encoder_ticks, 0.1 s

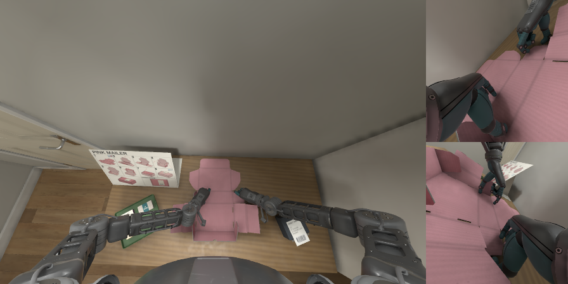R joints 22 52 -100 89 -96 -13 132, 226 -178 0, 7 12 -99, 47 87 14, 29, tips 16 16 107, 16 77 108, 6 44 74, -10 40 66. L joints 12 34 -90 95 -29 -45 80, 223 48 16, 0 -1 -100, -86 50 -1, 44, tips 12 -7 124, 15 -89 125, 6 -44 73, -10 -40 65. Torso joints 712. Base. Head 0 69. Camera 216 0 951, 36 0 -93, 0 -100 0
2303,2635,907,3056,959,1903,3545,29,16,16,107,16,77,108,6,44,74,-10,40,66,2186,2439,1020,3127,1715,1534,2963,44,12,-7,124,15,-89,125,6,-44,73,-10,-40,65,712,0,0,2048,2047,2830

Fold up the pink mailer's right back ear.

2283,2622,931,3056,1009,1913,3482,29,16,16,107,16,77,108,6,44,75,-10,40,67,2177,2431,1019,3096,1700,1543,2978,49,15,-4,125,15,-91,125,6,-44,72,-10,-40,65,711,0,0,2048,2048,2830
